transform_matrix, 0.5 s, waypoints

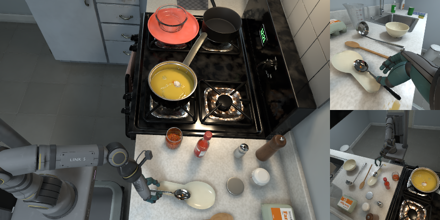R 456 17 976, 59 19 -79, 13 -98 -13, 16, tips 13 25 104, 20 54 105, 6 54 105. Camera 439 -152 1833, 4 49 -87, 100 2 5
matrix: 0.798 0.132 0.588 0.456 0.024 -0.982 0.187 0.017 0.602 -0.135 -0.787 0.976; gripper: 0.016; thumb: 0.013 0.025 0.104; index: 0.020 0.054 0.105; middle: 0.006 0.054 0.105

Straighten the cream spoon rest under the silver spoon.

matrix: 0.700 0.065 0.711 0.480 0.173 -0.982 -0.080 0.018 0.693 0.179 -0.698 0.962; gripper: 0.011; thumb: 0.013 0.029 0.104; index: 0.020 0.052 0.105; middle: 0.006 0.051 0.105
